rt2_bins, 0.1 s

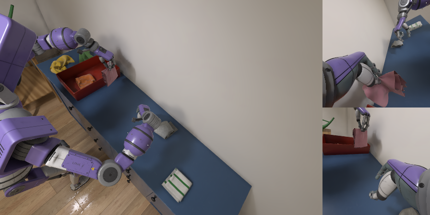R 527 -287 143, -15 28 -95, 74 67 8, 26, tips 15 18 124, 15 75 125, 6 43 74, -10 40 66. L 598 48 239, 10 -13 -99, -56 81 -16, 0, tips 14 -35 125, 25 -48 125, 6 -50 125, -10 -43 56. Base. Camera 180 -614 1000, 49 26 -83, 67 -73 16

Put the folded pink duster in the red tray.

0 128 128 128 128 128 128 186 128 128 128 128 128 128 128 128 128 128 128 128 131 135 129 126 127 138 255 128 128 128 128 128 128 128 128 128 128 128 128 128 128 128
